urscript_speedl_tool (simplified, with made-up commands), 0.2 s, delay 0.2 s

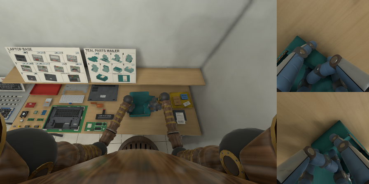R 142 1023 400, -24 97 6, -97 -24 -5, 0, tips 0 30 135, 32 5 190, -1 37 191, -32 4 190. L -112 1065 396, -10 99 8, -99 -9 -5, 0, tips 0 -32 129, 33 -2 189, -1 -37 191, -32 -2 190. Base. Head 0 60. Camera 1109, 0 87 50, 100 0 0

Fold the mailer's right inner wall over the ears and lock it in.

right: speedl(in_tool([0.004, 0.005, 0.067, 0.50, -0.03, 0.00]), a=5)
right: rq_move(255)
right: set_thumb([0.000, 0.000, 0.000])
right: set_index([0.000, 0.000, 0.000])
right: set_middle([0.000, 0.000, 0.000])
right: set_ring([0.000, 0.000, 0.000])
left: speedl(in_tool([0.000, 0.000, 0.000, 0.00, 0.00, 0.00]), a=5)
left: rq_move(255)
left: set_thumb([0.000, 0.008, 0.016])
left: set_index([0.000, 0.000, 0.000])
left: set_middle([0.000, 0.000, 0.000])
left: set_ring([0.000, 0.000, 0.000])
set_base([0.000, 0.000, 0.00])
set_head([0.00, 0.00])
